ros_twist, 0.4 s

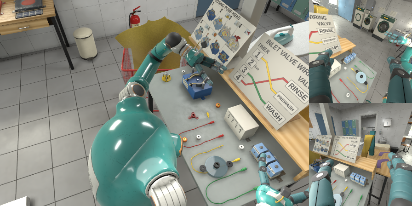R 376 -326 426, 88 47 -7, 48 -88 4, 126, tips 0 -75 146, 12 74 147, -12 74 147. L 380 100 450, 49 -81 -31, -79 -57 25, 126, tips 0 75 145, 12 -74 147, -12 -74 147. Base. Camera -79 -435 1050, 21 61 -76, 94 -34 -1

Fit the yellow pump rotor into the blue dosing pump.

right_twist: {linear: {x: 0.000, y: 0.000, z: 0.000}, angular: {x: 0.00, y: 0.00, z: 0.00}}
right_gripper: {position: 0.126}
right_thumb: {thumb_x: 0.000, thumb_y: 0.000, thumb_z: 0.000}
right_index: {index_x: 0.000, index_y: 0.000, index_z: 0.000}
right_middle: {middle_x: 0.000, middle_y: 0.000, middle_z: 0.000}
left_twist: {linear: {x: 0.053, y: 0.023, z: -0.102}, angular: {x: 0.37, y: 0.07, z: 0.24}}
left_gripper: {position: 0.126}
left_thumb: {thumb_x: 0.000, thumb_y: 0.000, thumb_z: 0.000}
left_index: {index_x: 0.000, index_y: 0.000, index_z: 0.000}
left_middle: {middle_x: 0.000, middle_y: 0.000, middle_z: 0.000}
cmd_vel: {linear: {x: 0.000, y: 0.000}, angular: {z: 0.000}}
